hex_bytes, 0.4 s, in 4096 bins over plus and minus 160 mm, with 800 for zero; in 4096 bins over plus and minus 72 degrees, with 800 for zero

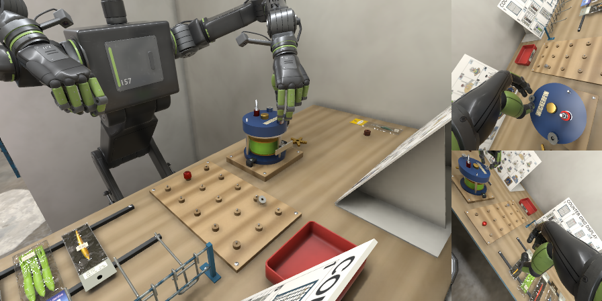R -279 175 468, 0 100 0, 92 0 -40, 13, tips 18 27 106, 18 67 108, 6 43 74, -10 40 66, -22 39 60. L 126 252 618, 0 100 1, -5 -1 100, 19, tips 15 -30 124, 24 -64 125, 7 -64 125, -10 -40 63, -21 -39 57. Base. Camera 408, -3 49 87, 100 7 0

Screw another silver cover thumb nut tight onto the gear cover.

7FD7FD800800800800DBC8008008008008008008008008008008008008008008008137FE7F97FE7FF424CD38008008007F38028008008008008017FE8218067FC812800800800
